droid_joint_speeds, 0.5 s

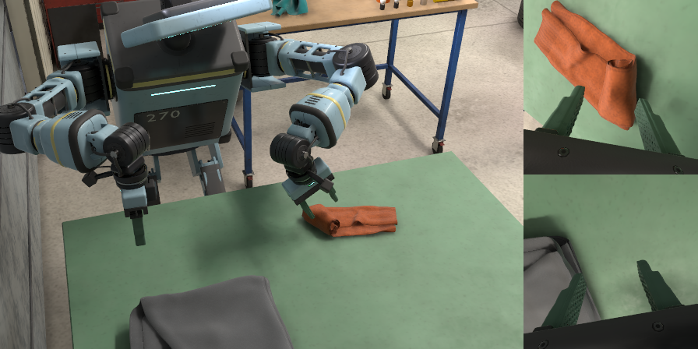R joints 133 33 -89 83 94 -95 -36, 598 -195 164, 9 -1 -100, -99 6 -9, 61. L joints 139 31 -115 94 94 -97 66, 536 255 77, -6 44 -90, 12 -89 -44, 60. Torso joints 351. Base. Camera 1702 -267 1091, -77 24 -59, 30 95 0

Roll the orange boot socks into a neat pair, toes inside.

[0.00, 0.00, 0.00, 0.00, 0.00, 0.00, 0.00, 0.45, -0.08, -0.12, -0.05, -0.11, 0.01, -0.08, 0.17, 0.36, 0.000, 0.000, 0.000, 0.000]
